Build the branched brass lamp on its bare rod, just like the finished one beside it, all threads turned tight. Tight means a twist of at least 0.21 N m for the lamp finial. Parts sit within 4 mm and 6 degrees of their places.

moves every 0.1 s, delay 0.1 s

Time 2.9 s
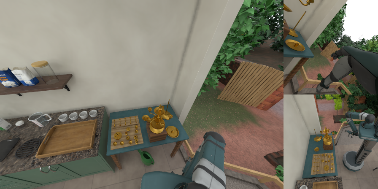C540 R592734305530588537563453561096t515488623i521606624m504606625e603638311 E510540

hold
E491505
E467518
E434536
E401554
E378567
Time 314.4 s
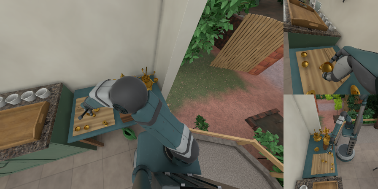C556 R403657324491598485424502564024t515520624i515573625m506545563e495548285 E503556

R514455543500508498500
R518461547499509498500
R521465549500509499500
R524469551500510500500
R527473552500510500500
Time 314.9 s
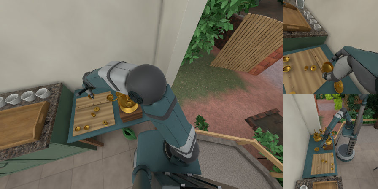C556 R411636346490599486433504575024t515520624i515573625m506545563e503544289 E503556

R530477553500510500500
R533481553501511500500
R536485552501511501500
R538488552501511501500
R539492552501510500500
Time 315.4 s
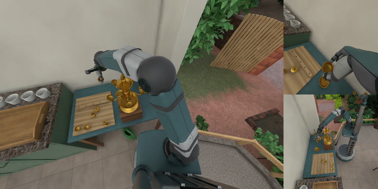C556 R429624376487598489452503587024t515520624i515573625m506545563e510545297 E503556

R540496552501510500500
R542500550501510500500
R543502549501510500500
R544505548501510500500
R544509547500510500500
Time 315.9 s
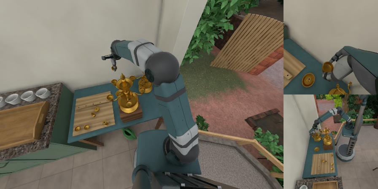C556 R448623400485599492467503595024t515520624i515573625m506545563e514548306 E503556

R545513545500510500500
R546516544501510500500
R546519543501509500500
R545521542501509500500
R544524540501508500500
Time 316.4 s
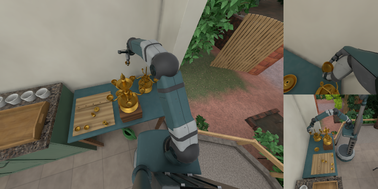C556 R474631427483599495487503599024t515520624i515573625m506545563e521560322 E503556

R544527538502508500500
R543530536502508500500
R541534534501507500500
R535536529501506500500
R526535521501504500500
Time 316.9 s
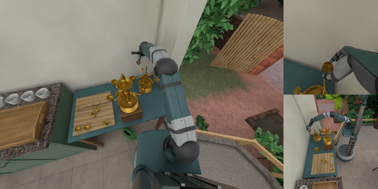C556 R494646445483599499500501600024t515520624i515573625m506545563e526573333 E503556

R516528512501502500500
R507520506501501500500
R502511502
R501504500
hold
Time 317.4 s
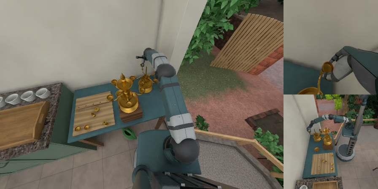C556 R502660451483599500504500600024t515520624i515573625m506545563e529584338 E503556

hold
hold
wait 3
R500505500
R501510500
R501512501
